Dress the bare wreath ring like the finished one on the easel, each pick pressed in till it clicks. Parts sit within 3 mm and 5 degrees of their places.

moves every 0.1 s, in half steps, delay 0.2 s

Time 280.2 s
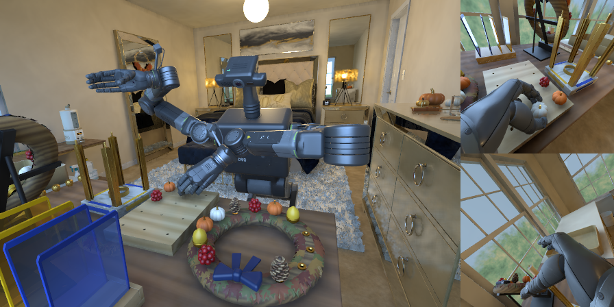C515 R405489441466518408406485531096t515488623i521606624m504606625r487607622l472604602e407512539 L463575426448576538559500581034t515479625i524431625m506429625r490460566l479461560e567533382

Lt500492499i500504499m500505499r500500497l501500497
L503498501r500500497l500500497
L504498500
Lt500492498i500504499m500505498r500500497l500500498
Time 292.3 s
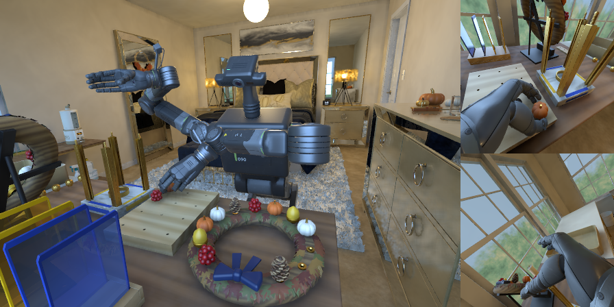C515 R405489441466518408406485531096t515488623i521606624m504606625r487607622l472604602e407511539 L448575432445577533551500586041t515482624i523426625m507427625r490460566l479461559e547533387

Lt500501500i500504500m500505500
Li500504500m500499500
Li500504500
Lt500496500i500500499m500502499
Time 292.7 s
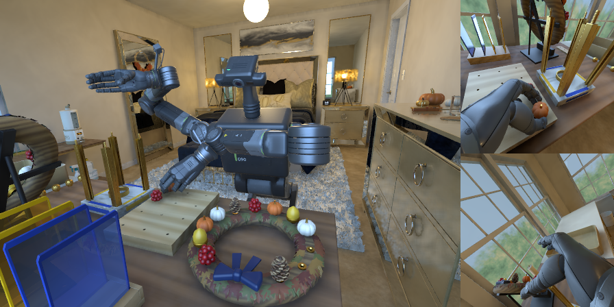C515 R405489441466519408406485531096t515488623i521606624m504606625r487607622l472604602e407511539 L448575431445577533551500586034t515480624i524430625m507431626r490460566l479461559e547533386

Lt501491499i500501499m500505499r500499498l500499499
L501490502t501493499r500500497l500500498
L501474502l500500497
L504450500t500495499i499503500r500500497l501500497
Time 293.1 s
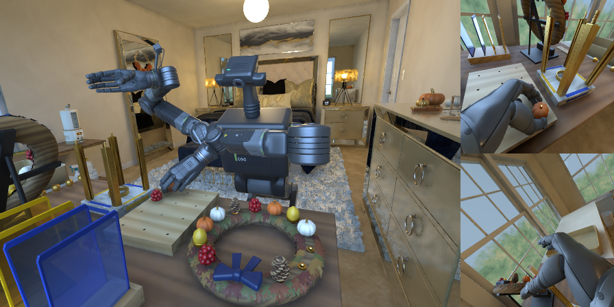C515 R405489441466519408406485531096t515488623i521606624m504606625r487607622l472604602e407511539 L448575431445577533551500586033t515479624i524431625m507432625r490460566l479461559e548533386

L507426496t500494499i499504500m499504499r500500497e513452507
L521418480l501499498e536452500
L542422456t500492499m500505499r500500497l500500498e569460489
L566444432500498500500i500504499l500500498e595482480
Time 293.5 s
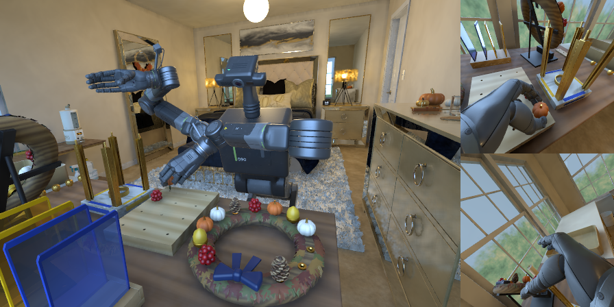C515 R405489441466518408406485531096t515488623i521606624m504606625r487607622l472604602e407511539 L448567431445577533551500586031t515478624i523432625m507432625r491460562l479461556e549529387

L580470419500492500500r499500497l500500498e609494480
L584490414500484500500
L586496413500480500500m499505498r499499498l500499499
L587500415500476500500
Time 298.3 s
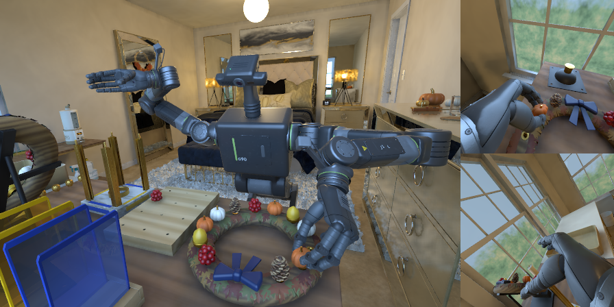C515 R405489441466519408406485531096t515488623i521606624m504606625r487607622l472604602e407511539 L531573340438577484475500597020t515473624i524438625m506437625r490457556l478458551e629542400

L499516503t501477492i498508497m500513494
L499520503t502475491i498509497m499514493
L501522502t502474491i498510497m499515493
L500526500
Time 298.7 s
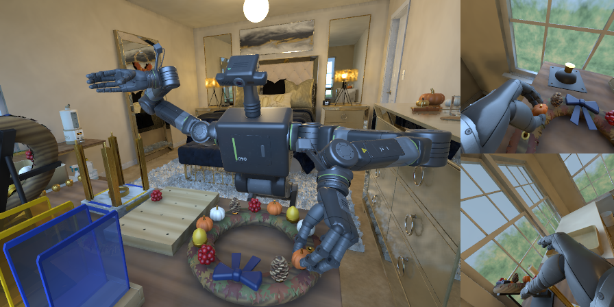C515 R405489441466518408406485531096t515488623i521606624m504606625r487607622l472604602e407511539 L531574340438576483475501597019t515472624i524438625m506438625r490457556l478458551e629542400

L500498500502500499500t501476491
L500498500t502475491m499513495
hold
hold
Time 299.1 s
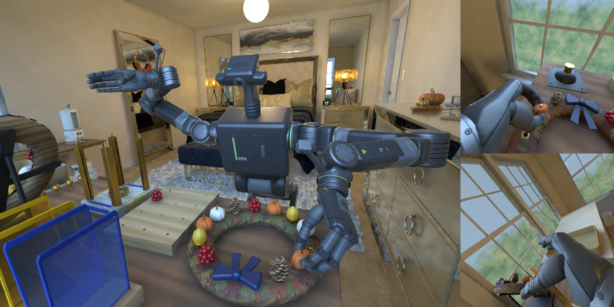C515 R405489441466518408406485531096t515488623i521606624m504606625r487607622l472604602e407511539 L531574340437576483475502597018t515471623i523438625m506438625r490457556l478458551e630543400

hold
R501498502
L501502502502500499500t502483495i499507498m500509496
L501500502t501496499i500502499m500502499
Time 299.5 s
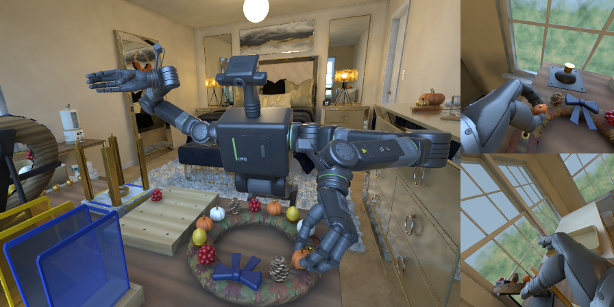C515 R405489441466518408406485531096t515488623i521606624m504606625r487607622l472604602e407511539 L531574340437576483475501597018t514471624i523439625m506438625r490457556l478458551e629543400

Lt500501500i500499500m500499500
L500498500t500501500i500499500m500499500
Lt500501500i500498500m500498500
L499496503t500501500i500498500m500498500
L499492503t500505500i500492501m500492500r500501502l500501501
L501478502t501512499i500485500m500485499r500501504l501502505
L497460504t501515500i500482500m500483499l500501504
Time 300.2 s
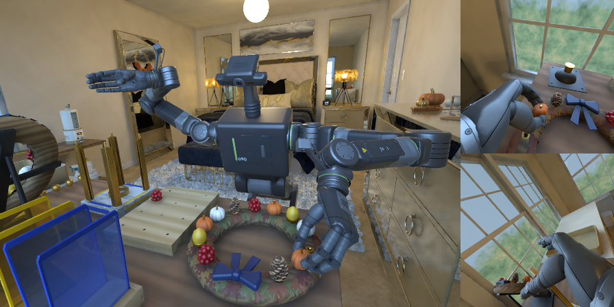C515 R405489441466519408406485531096t515488623i521606624m504606625r487607622l472604602e407511539 L531573340438577484475501597026t514475624i523435625m506434625r490457556l478458551e629542400

L490440512t501509500i500489500m500490500r500501506l501502504
L471432526r500501505l500501504
L446444548500502500500r500501505l501501504e462470474
L423464564500506500500m500501500r500500502l500499503e447468467
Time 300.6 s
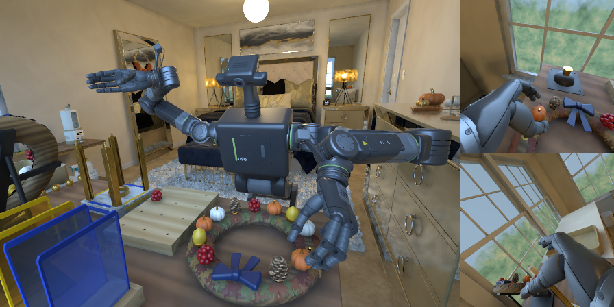C515 R405489441466518408406485531096t515488623i521606624m504606625r487607622l472604602e407511539 L530567341438576484475501597055t515488624i523418625m506418625r490459561l478460555e628541399

L411484575501514497500r500500502l501500502e441474463
L409494576501520497500e439484464
L407498577501526497500e435486466
L407496577499528498500e433484469
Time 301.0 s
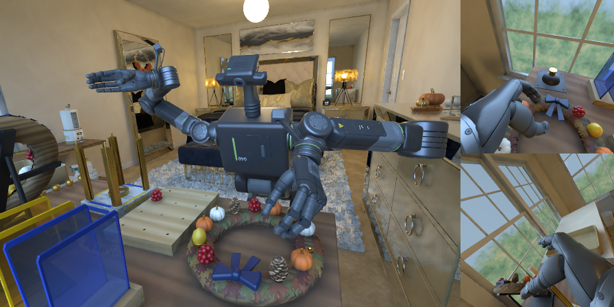C515 R405489441466518408406485531096t515488623i521606624m504606625r487607622l472604602e407511539 L517559352438577486479501598055t515488624i523418625m506418625r490459565l478461559e620535394

L407498577499530498500e429486471
L410498578499530498500e428488474
L411500575499532498500e423490477
L410498574499532498500e422488479
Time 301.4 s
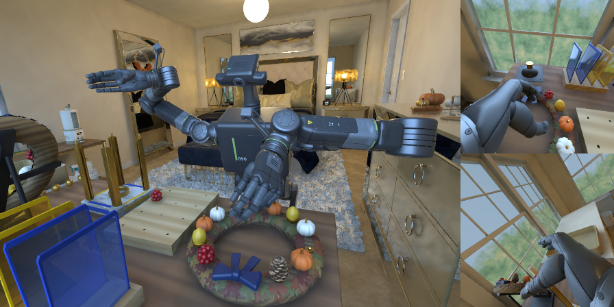C515 R405489441466518408406485531096t515488623i521606624m504606625r487607622l472604602e407511539 L497559369438578498499501600055t515488624i523418625m506418625r490459566l479461560e603532386

L410498574501532497500e415488483
L407496577500534496500e409490486
L409496576498534496500e412490491
L407498577499534498500e410494495
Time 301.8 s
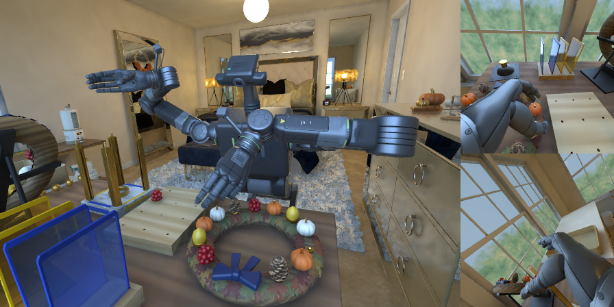C515 R405489441466519408406485531096t515488623i521606624m504606625r487607622l472604602e407511539 L482560382440579510517501598055t515488624i523418625m506418625r490459566l479461560e592530383

L409498576499532498500e408494500
L409498576501530497500e403496505
L411498575499528498500e404494511
L414502573500526500500e407496516
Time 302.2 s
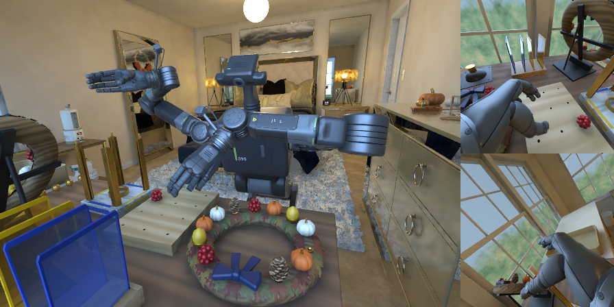C515 R405489441466519408406485531096t515488623i521606624m504606625r487607622l472604602e407511539 L464560397446581522539501592055t515488624i523418625m506418625r490459566l479461560e574528382

L424508566500522500500e414506517
L439516552500518500500e431512515
L461524534500512500500
L480522517
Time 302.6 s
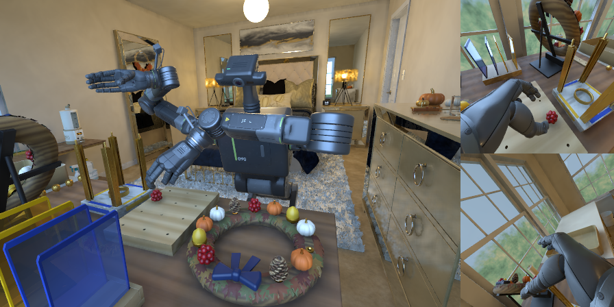C515 R405489441466518408406485531096t515488623i521606624m504606625r487607622l472604602e407511539 L445561412452582532555500583055t515488624i523418625m506418625r490459566l479461560e554528385

L495514507
hold
hold
hold
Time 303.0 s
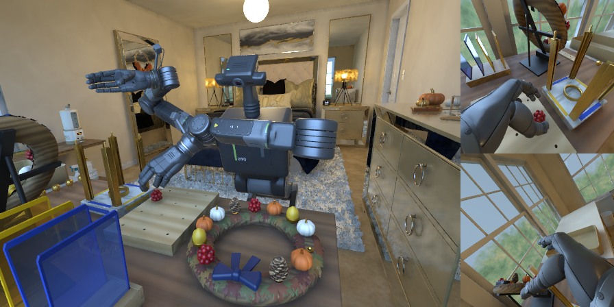C515 R405489441466519408406485531096t515488623i521606624m504606625r487607622l472604602e407511539 L441565415454582534559500581055t515488624i523418625m506418625r490459566l479461560e550530386

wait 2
L504498500
hold
L504498500
hold
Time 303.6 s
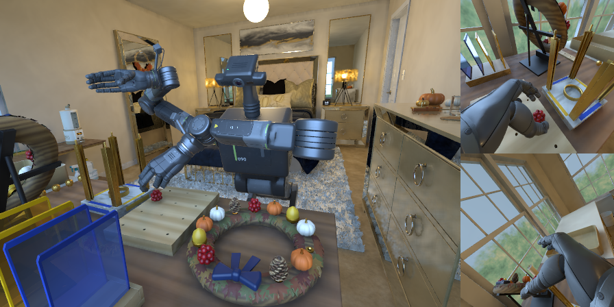C515 R405489441466519408406485531096t515488623i521606624m504606625r487607622l472604602e407511539 L441565415453582534559500581055t515488624i523418625m506418625r490459566l479461560e550530386

hold
L503512501t500498500i500501500m500501500
L503526501t500495500i500505500m500505500
L503534501
L503530501t500495500i500505500m500505500
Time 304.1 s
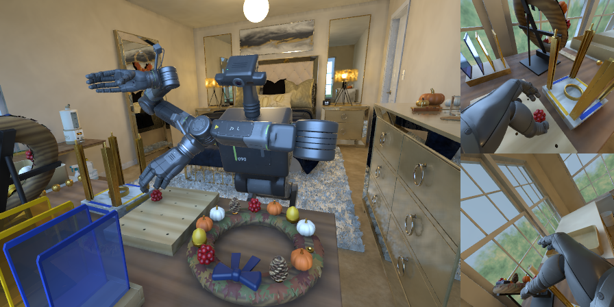C515 R405489441466518408406485531096t515488623i521606624m504606625r487607622l472604602e407511539 L441567415453582533558500581054t515488624i523419625m506419625r490459566l479461560e551530386

L503526501t500496500i500505500m500505500
L503522501t499496500i500505500m500505500
L503514501i500505500m500505500
L503510501t500497500i500505500m500505500
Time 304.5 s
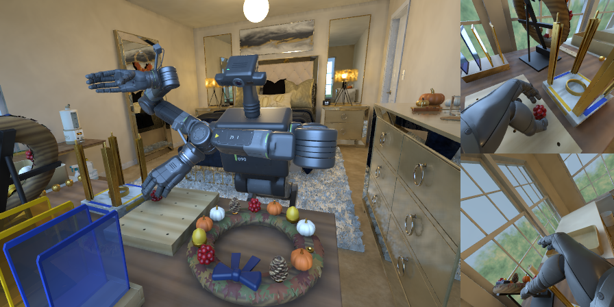C515 R405489441466519408406485531096t515488623i521606624m504606625r487607622l472604602e407511539 L441573415453582534559500581042t516482624i523425625m506426625r490459566l479461560e550535385

Lt500497500i500505500m500505500
Lt500496500i500505500m500505500
Lt500496500i500505500m500505500
Lt500501500i500505500m500502500
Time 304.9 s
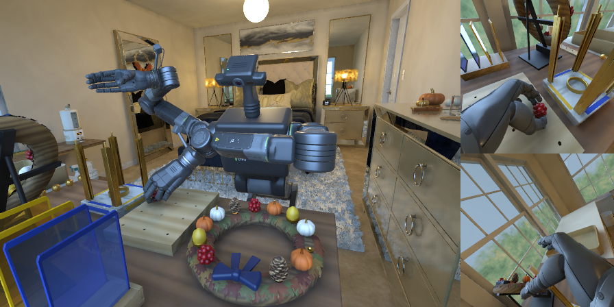C515 R405489441466519408406485531096t515488623i521606624m504606625r487607622l472604602e407511539 L441575415453582534559500581032t515478624i523431625m506432625r490459566l479461560e550537385

Lt500497500i500501500
Lt501490498i500504499m500504498r500500498l500499498
Lt502483496i499506498m500507497r500500497l500500497
Lt502482496i499508498m500508497l501500497
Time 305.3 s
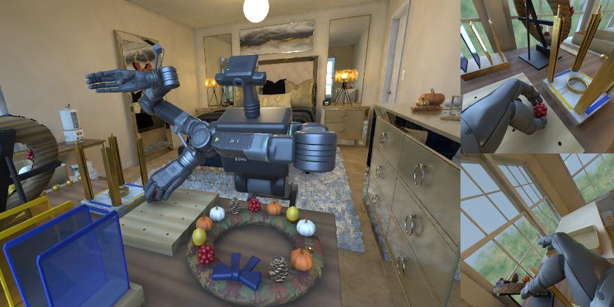C515 R405489441466519408406485531096t515488623i521606624m504606625r487607622l472604602e407511539 L441575415453582533558500581030t515478624i524434626m506433626r490459566l479461560e550536385

L503496501t501482496i499509497m500509497r500500497l501500497
L503486501t501483496r500500497
L503474501l500500498e499480503
L503456501r500500497l500500498e500468504
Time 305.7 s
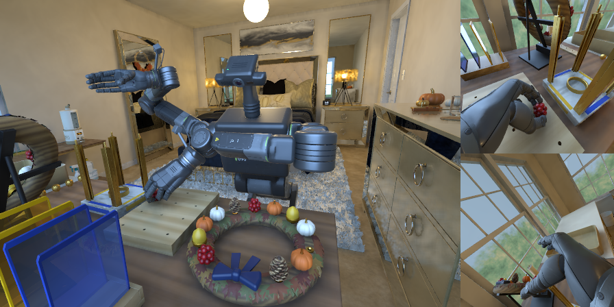C515 R405489441466519408406485531096t515488623i521606624m504606625r487607622l472604602e407511539 L441575415453582534559500581027t515476624i524434625m506434625r490460563l479461556e550536385

L504444500
L515430494r500499497l500499498
L529428483
L552438469
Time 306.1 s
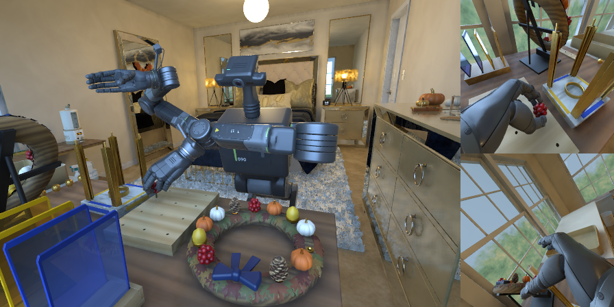C515 R405489441466518408406485531096t515488623i521606624m504606625r487607622l472604602e407511539 L442565415453582533558500581027t515476624i524435625m506434625r490460559l479461553e552530386

L568458458500498500500r500499498l500499499e572482488
L581480452500490500500e581490487
L584490450500480500500e581490492
L584496450500474500500r499499499l500499499
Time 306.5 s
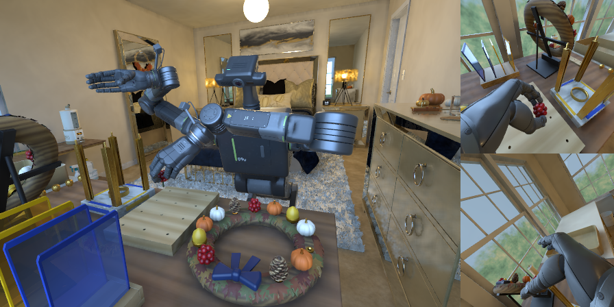C515 R405489441466518408406485531096t515488623i521606624m504606625r487607622l472604602e407511539 L452557409453582533558500582027t515476624i524435625m506434625r490458557l479460552e560527384

L583498451500470500500
L584500450500466500500
L584498450499462498500
L584496453499460498500e562490506
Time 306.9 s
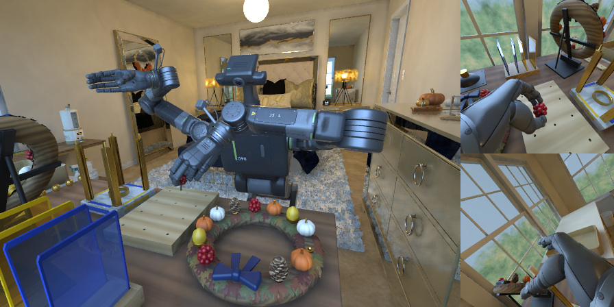C515 R405489441466518408406485531096t515488623i521606624m504606625r487607622l472604602e407511539 L469556397447582523539500592027t515476624i524435625m506434625r490457556l478458551e579526383

L584496453500460500500e557488511
L584498453500458500500e557490511
L584498450500456500500e551494512
L583498451499456498500e544496511
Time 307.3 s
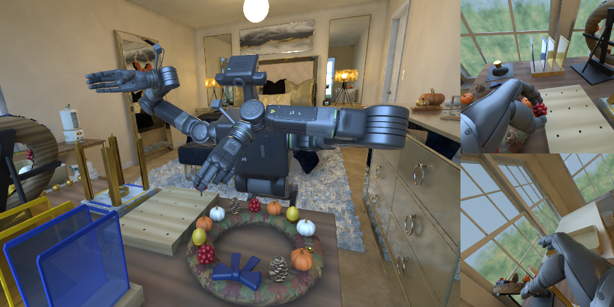C515 R405489441466519408406485531096t515488623i521606624m504606625r487607622l472604602e407511539 L485556387443582508514500599027t515476624i524435625m506434625r490457556l478458551e591525384

L582498453500456500500e542498512
L584500453500456500500e545498513
L583498451500458500500
L581498452499458498500
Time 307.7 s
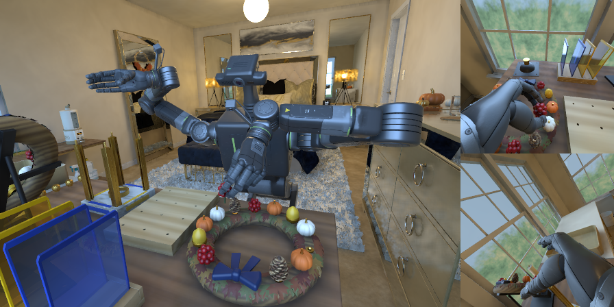C515 R405489441466518408406485531096t515488623i521606624m504606625r487607622l472604602e407511539 L498556378443582493488500599027t515476624i524435625m506434625r490457556l478458551e598524386

L579496453499460498500
L581498452500460500500
L581500452500464500500e540504517
L583500451500466500500
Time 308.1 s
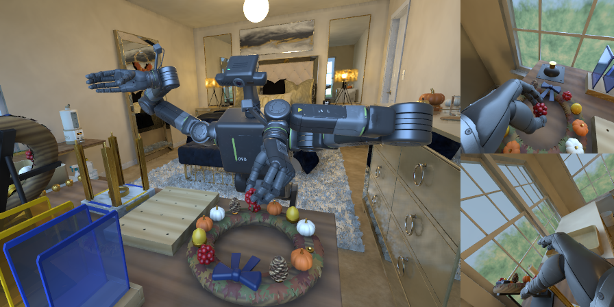C515 R405489441466519408406485531096t515488623i521606624m504606625r487607622l472604602e407511539 L514556368447582477462501592027t515476624i524435625m506434625r490457556l478458551e606525389

L580502450500468500500t502482496
L575512453500474500500
L567526456500480500500
L553536468
